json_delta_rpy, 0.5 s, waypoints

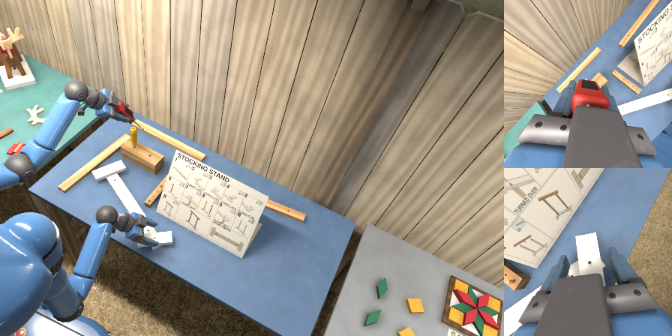R 461 -350 71, 31 -64 -71, -90 -44 1, 77. L 749 -115 382, 52 -45 -73, -85 -40 -36, 46. Base. Camera -281 -731 1544, 63 6 -77, 26 -95 15

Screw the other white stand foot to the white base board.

{"right": {"position": {"x": 0.0, "y": 0.0, "z": -30.0}, "rotation": {"roll": 0.0, "pitch": -0.1, "yaw": 0.5}}, "left": {"position": {"x": 0.0, "y": 0.6, "z": 1.1}, "rotation": {"roll": 0.0, "pitch": -0.1, "yaw": 0.0}, "grip": 0.39}, "base": {"forward": 0.3, "left": -0.2, "turn_left": 0.0}}
